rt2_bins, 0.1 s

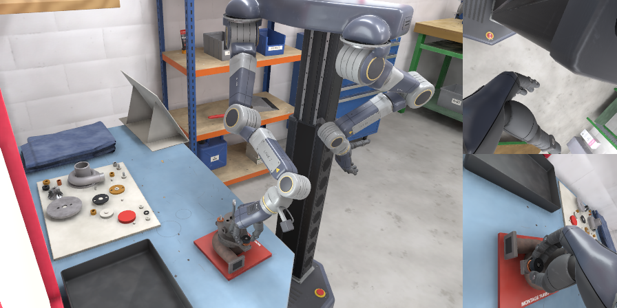R 404 109 100, -14 -14 -98, 70 -72 0, 19, tips 13 29 124, 24 63 125, 6 62 125, -10 40 58, -21 40 53. L -148 186 190, -91 39 -14, -2 29 96, 96, tips 15 12 123, 21 -106 124, 4 -106 125, -13 -107 122, -28 -104 102. Base. Camera 1070 609 869, -66 -56 -50, -66 75 3

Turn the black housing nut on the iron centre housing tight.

0 128 128 128 128 128 124 245 128 127 128 128 129 128 128 129 128 128 128 128 128 129 128 128 128 128 128 128 128 0 128 128 128 128 128 128 128 128 128 128 128 128 128 128 128 128 128 128
